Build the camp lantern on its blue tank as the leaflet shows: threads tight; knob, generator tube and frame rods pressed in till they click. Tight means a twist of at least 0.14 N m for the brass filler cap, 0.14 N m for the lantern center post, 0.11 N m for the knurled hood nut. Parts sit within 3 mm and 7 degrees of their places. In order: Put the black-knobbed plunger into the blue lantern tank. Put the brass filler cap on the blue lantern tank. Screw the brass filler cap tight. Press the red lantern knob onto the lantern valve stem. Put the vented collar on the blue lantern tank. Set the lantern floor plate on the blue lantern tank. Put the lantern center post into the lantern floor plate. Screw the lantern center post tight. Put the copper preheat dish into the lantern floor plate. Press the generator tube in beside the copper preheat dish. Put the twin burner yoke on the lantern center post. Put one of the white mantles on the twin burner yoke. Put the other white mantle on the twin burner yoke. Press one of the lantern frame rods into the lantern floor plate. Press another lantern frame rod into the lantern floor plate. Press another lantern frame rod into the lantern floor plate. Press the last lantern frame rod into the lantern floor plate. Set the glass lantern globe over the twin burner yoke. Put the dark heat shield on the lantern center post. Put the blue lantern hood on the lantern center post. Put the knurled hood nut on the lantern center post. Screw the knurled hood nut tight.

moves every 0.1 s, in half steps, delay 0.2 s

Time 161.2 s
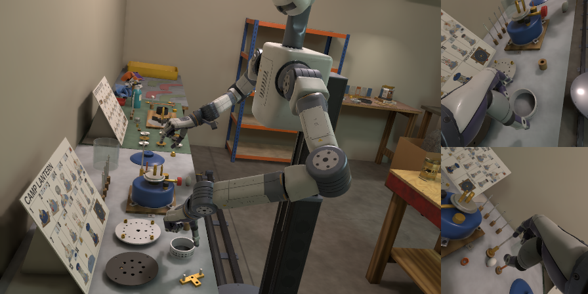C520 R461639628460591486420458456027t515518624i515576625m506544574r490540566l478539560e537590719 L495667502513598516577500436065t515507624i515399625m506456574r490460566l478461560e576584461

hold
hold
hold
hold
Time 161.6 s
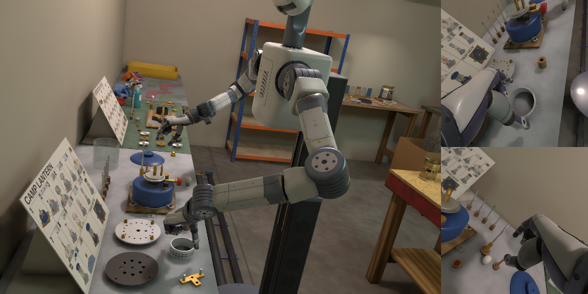C520 R459639632461590483417457464027t515518624i515576625m506544574r490540566l478539560e538589720 L495668502513598516577500436065t515507624i515399625m506456574r490460566l478461560e576584461

L502516501
L502532501
L502538501
L498530499
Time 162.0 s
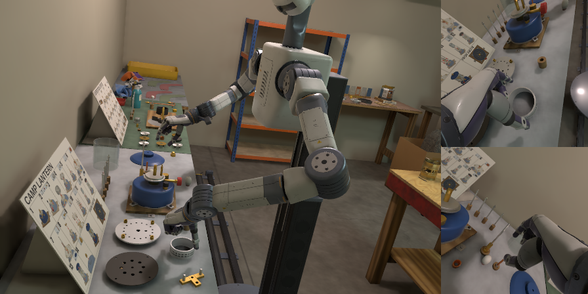C520 R459639632461590483417457464027t515518624i515576625m506544574r490540566l478539560e538589720 L495670502513598516577500436065t515507624i515399625m506456574r490460566l478461560e576587462

L500518500
hold
hold
hold
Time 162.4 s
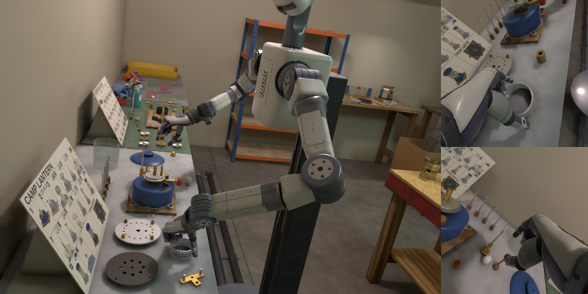C520 R459639631461590483417457464027t515518624i515576625m506544574r490540566l478539560e538589720 L495675502513598516577500436065t515507624i515399625m506456574r490460566l478461560e576589464

Lt500493500i500504500
hold
Lt500493500i500505500
Lt500493500i500505500
Lt500493500i500505500
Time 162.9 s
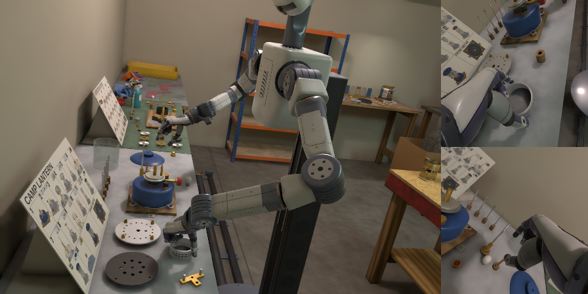C520 R459639631461590483417457464027t515518624i515576625m506544574r490540566l478539560e538589720 L495675502513598516577500436054t515500624i515404625m506456574r490460566l478461560e576589464

Lt500493500i500505500
Lt500498500i500505500
Lt500493501i500506501m500500499r500500499
Lt501486500i501512501m500500497r500500497l501500497
Lt501479499i501518500
L500496500t501481499i501518500m500500497r500500497
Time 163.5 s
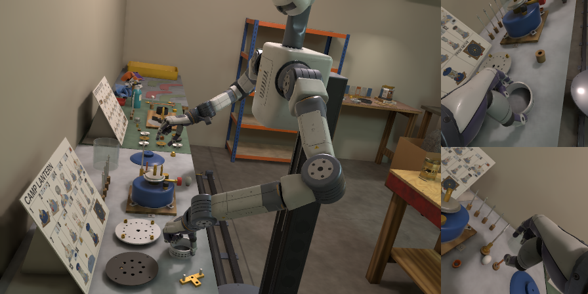C520 R459639631461590483417457464027t515518624i515576625m506544574r490540566l478539560e538589720 L495675502513598516577500436047t515495624i515409626m506456573r490460565l479461559e576589464

L497476503t501481499i501519500m500500497r500500497l501499497
L495452509m500500497
L483430532500498500500m500500497r500500497
L471418562500496500500m500500497r500500497l500500498
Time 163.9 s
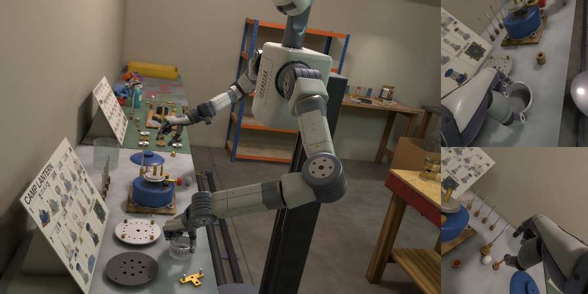C520 R459639631461590483417457464027t515518624i515576625m506544574r490540566l478539560e538589720 L495670503513598516577500436046t515494624i515409626m506456569r490460561l479460555e576587462

L462418582500496500500
L457420591500496500500m500500497r500499497l500500498
L454420594500494500500
L454422592500494500500m500500497l500499498
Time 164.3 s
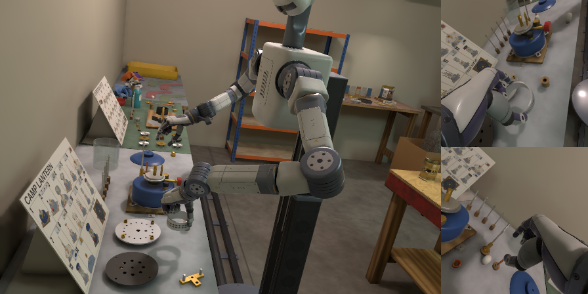C520 R459639632461590483417457464027t515518624i515576625m506544574r490540566l478539560e538589720 L487654518513598516579500438046t515494624i515409626m506456566r490460558l479460553e571586461

L456422593503494499500
L456426595503494499500m500499498r499499499l500499499
L452436600500494500500
L449448609500494500500
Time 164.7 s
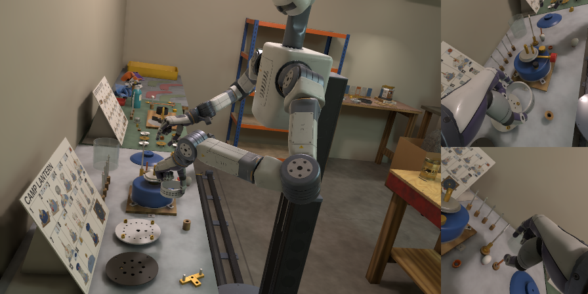C520 R459639631461590483417457464027t515518624i515576625m506544574r490540566l478539560e538589720 L478638537512598517581500442046t515494624i515409626m506456563r490459557l478459551e558595467

L446466611500494500500r500498499l500499500
L445482614
L449504607499496502500
L455524597499494502500
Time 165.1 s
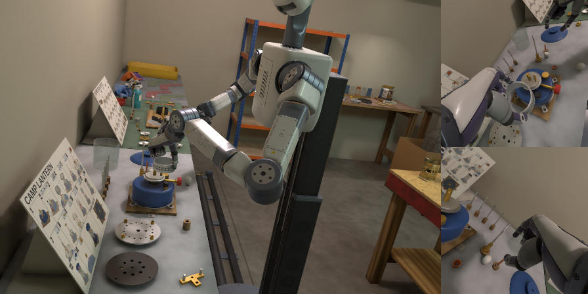C520 R459639631461591483417457464027t515518624i515576625m506544574r490540566l478539560e538589720 L467630560512598517584499445047t515494624i515409626m506455563r490457556l478458551e538605483

L468550570
L480568540
L492570516
L499554502
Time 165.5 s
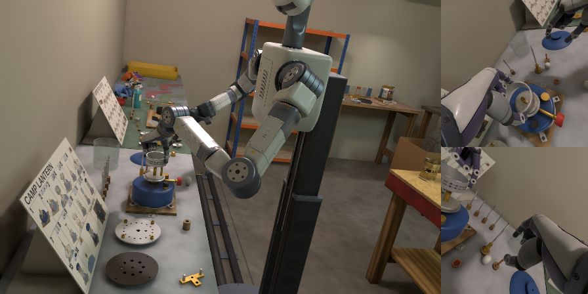C520 R459639632461590483417457464027t515518624i515576625m506544574r490540566l478539560e538589720 L459639576511598517585499447047t515494624i515409626m506455563r490457556l478458551e530611496

R500500500 L501530498
L501512498
hold
hold
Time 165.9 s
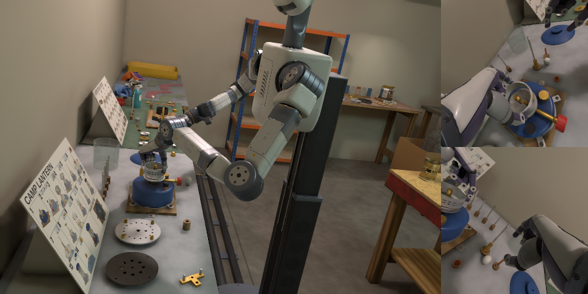C520 R459639631461590483417457464027t515518624i515576625m506544574r490540566l478539560e538589720 L459646576511598517585500447047t515494624i515409626m506455563r490457556l478458551e532613498

L503502497
L504504495
L503508497
L501510498
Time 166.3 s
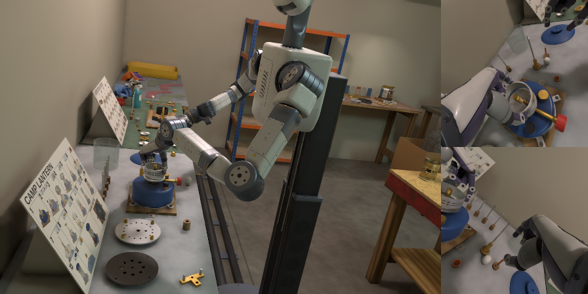C520 R459639632461590483417457464027t515518624i515576625m506544574r490540566l478539560e538589720 L460647576511598517585500447047t515494624i515409626m506455563r490457556l478458551e533613497

L500512500
L500510500
L500508500
L500504500
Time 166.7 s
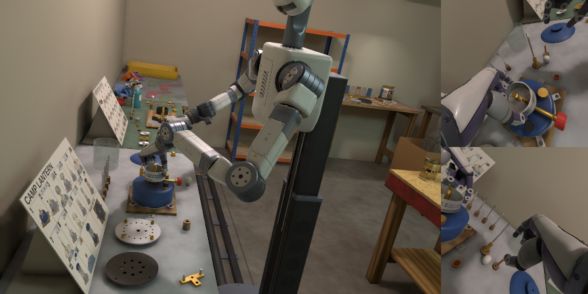C520 R459639632461590483417457464027t515518624i515576625m506544574r490540566l478539560e538589720 L460649576511598517585500447047t515494624i515409626m506455563r490457556l478458551e534614497

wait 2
Lt500491500i500509501
Lt500499500i500500501
Lt500502500i500498500
Lt500504500i500496500
Lt500511500i500493499m500501503r500501502l500501501
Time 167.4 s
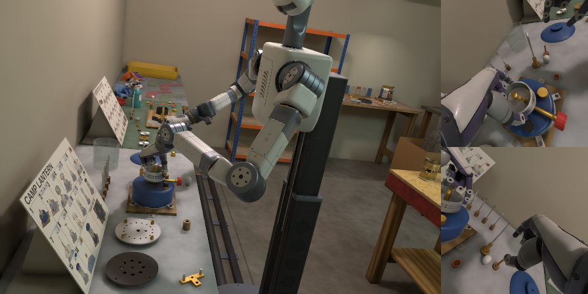C520 R459639632461590483417457464027t515518624i515576625m506544574r490540566l478539560e538589720 L460649576511598517585500447049t515495624i515407626m506455563r490457556l478458551e534614497

Li500493499m500501506r500504503l501502505
Lt500506500i500498500r500501505l500501503
Lm500500506r500501503l501501506
Lm500500506r500499505l501501504
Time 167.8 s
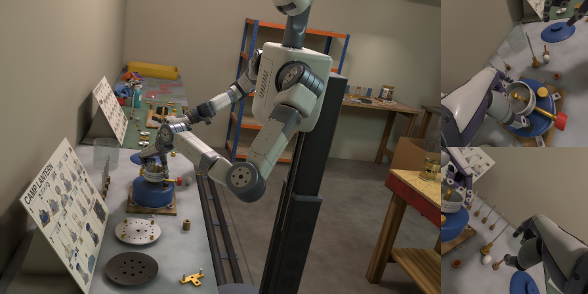C520 R459639632461590483417457464027t515518624i515576625m506544574r490540566l478539560e538589720 L460649576511598517585500447062t515505624i515400625m506456568r490460559l478460554e534614497

Lr500501505
Lm500500503r500501505l500500502
Lr500500502l500500501
Lr500500501l500500501
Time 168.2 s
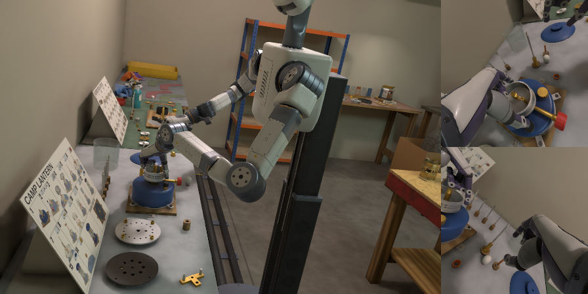C520 R459639632461590483417457464027t515518624i515576625m506544574r490540566l478539560e538589720 L460649576511598517585500447061t515505624i515401626m506456573r490460565l479461558e534614497

L500490500
L500476500
L500464500
L500464500
L500474500
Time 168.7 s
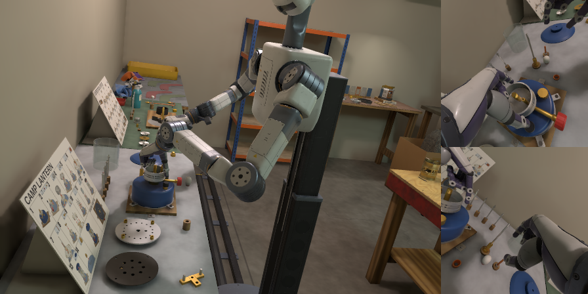C520 R459639632461590483417457464027t515518624i515576625m506544574r490540566l478539560e538589720 L460646576511598517585500447061t515505624i515401626m506456574r490460566l478461559e533613497

hold
hold
hold
R498494474499500496500t500496500i500503500 L499500477503494499500t500488500i500511500
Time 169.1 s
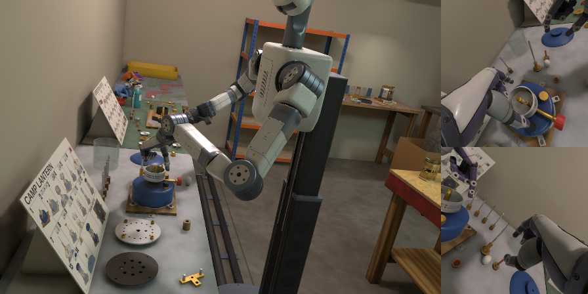C520 R459639632461590483417457464027t515518624i515576625m506544574r490540566l478539560e538589720 L460642576511598517585500447061t515505624i515401626m506456574r490460566l478461559e532612497

R496486444499502491500 L502500450503486499500
R491478406496502486500 L505502415503476497500t500489500i500510500
R489472380495502484500t500499500e428580413 L505506392505470497500t500490500i500509500
R490472366496502482500e419582390 L505514379507468498500t500498500i500502500
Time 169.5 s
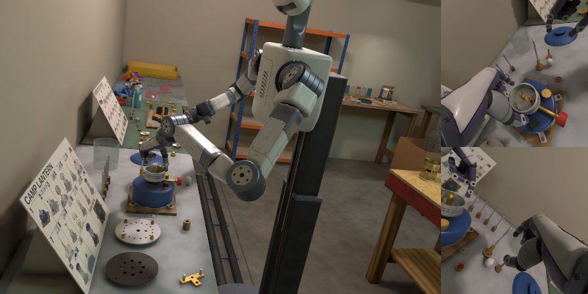C520 R459637624465592482415461465032t515515624i515579625m506544574r490540566l478539560e532597713 L460642569510598519588500453046t515495625i515412626m506456574r490460566l478461559e537611491

R489476363496502482500e420576372 L505520377507466498500t500493500i500507500m500500498r500500498l500500499
R489484363494504481500e430562363 L507528378505464497500t500497500i500503500m500500501r500500501l501500500
R489492363494504481500e438550357 L506536380504464499500m500500501r500500501
R488510365494504481500e451538361 L506546382506464500500t500498499i500503499m500500501r500500501
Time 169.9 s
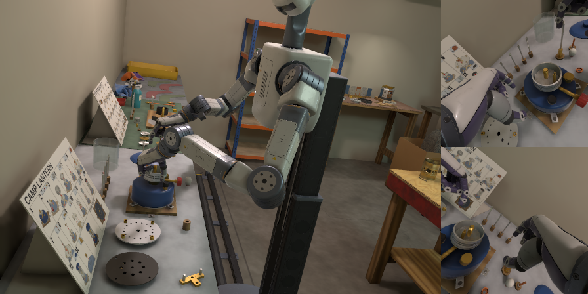C520 R457632597477595479410471468032t515514624i515579625m506544574r490540566l478539560e516613688 L461645545506596525597500475036t515488625i515418626m506456573r490460565l478461559e552607479

R489530368492502480500e467528371 L505552384506464500500t501491499i501510499m500500498r500499498l500500498
R490556379492502480500e485520387 L506556386506466500500t500498500i500504500m500500499r500500499l500501500
R490578391492504480500e499516403 L507556391504466499500t500502500i500497500m500500501r500500501l500500501
R491596402491504482500 L508558395504466501500i499494500m500500501r500500501
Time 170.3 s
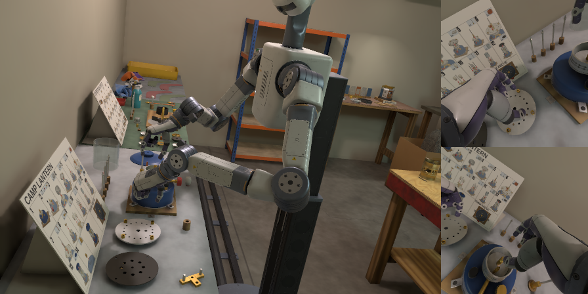C520 R455636569490596475406483471032t515514624i515579625m506544574r490540566l478539560e509619661 L462654521500595531600500501026t515482624i516426625m506456573r490460565l479461558e564603474

R491600406491504482500 L505554409504470501500m500500501
R491600413491504484500 L503550440502482501500
R491594421492504485500 L501542473500492500500
R494580449495502490500e501496448 L501526492
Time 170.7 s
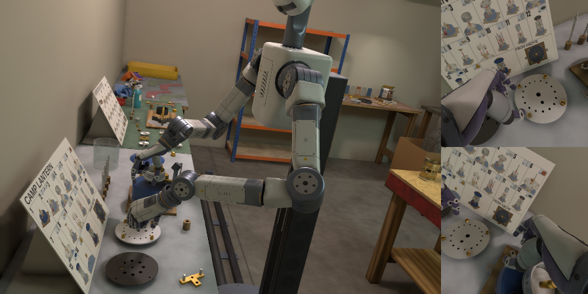C520 R454655547503595470404495474032t515514624i515579625m506544574r490540566l478539560e510621642 L463666500493594533597500523032t515486624i515421625m506456574r490460566l479461560e570603473

R496560475e493494477 L500510500
R497534497e494496498 L499500502
R499514502
hold
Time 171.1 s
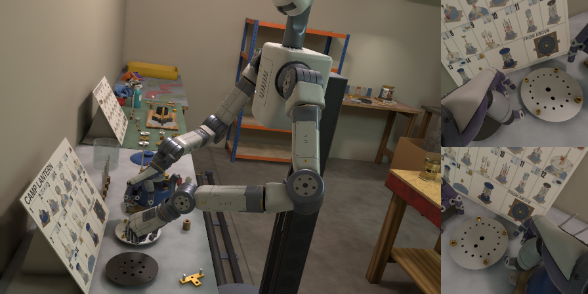C520 R453669537509594467403500475032t515514624i515579625m506544574r490540566l478539560e509619635 L463671498492594533597500524032t515486624i515421625m506456574r490460566l479461560e570604474

hold
R499500502
hold
R499506502 L500504500
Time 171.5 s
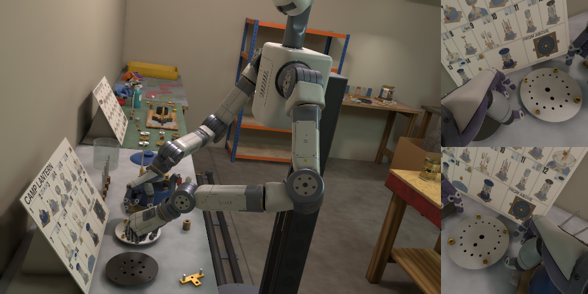C520 R453670538508594467403500475032t515514624i515579625m506544574r490540566l478539560e509619635 L463670498492594533597500524032t515486624i515421625m506456574r490460566l479461560e570604474

R499516502 L500514500
R499524502 L500524500
R500528500e496498499 L500530500
R500524500e489494501 L500526500
